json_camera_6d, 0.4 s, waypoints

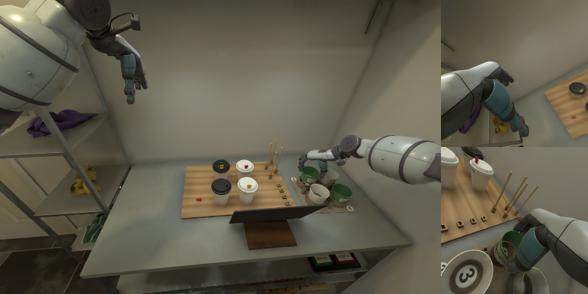R 474 134 919, 0 81 58, -62 -46 64, 74, tips 22 9 153, 34 104 155, 9 104 155. L -277 -186 576, 0 81 58, 12 58 -81, 119, tips 22 14 152, 30 -130 154, 6 -130 154. Base. Camera 747, 0 -81 -58
{"right": {"position": [0.474, 0.134, 0.919], "rotation": [-0.787, 0.362, -0.500, -0.617, -0.458, 0.640], "gripper": 0.074, "thumb": [0.022, 0.009, 0.153], "index": [0.034, 0.104, 0.155], "middle": [0.009, 0.104, 0.155]}, "left": {"position": [-0.277, -0.186, 0.576], "rotation": [0.993, -0.066, 0.098, 0.118, 0.579, -0.806], "gripper": 0.119, "thumb": [0.022, 0.014, 0.152], "index": [0.030, -0.130, 0.154], "middle": [0.006, -0.130, 0.154]}, "base": [0.000, 0.000, 0.000]}

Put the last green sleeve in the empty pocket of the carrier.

{"right": {"position": [0.473, 0.141, 0.928], "rotation": [-0.787, 0.352, -0.507, -0.617, -0.456, 0.641], "gripper": 0.074, "thumb": [0.023, 0.010, 0.153], "index": [0.034, 0.104, 0.154], "middle": [0.010, 0.104, 0.155]}, "left": {"position": [-0.277, -0.186, 0.576], "rotation": [0.993, -0.066, 0.098, 0.118, 0.579, -0.807], "gripper": 0.119, "thumb": [0.022, 0.014, 0.152], "index": [0.030, -0.130, 0.154], "middle": [0.006, -0.130, 0.154]}, "base": [0.000, 0.000, 0.000]}
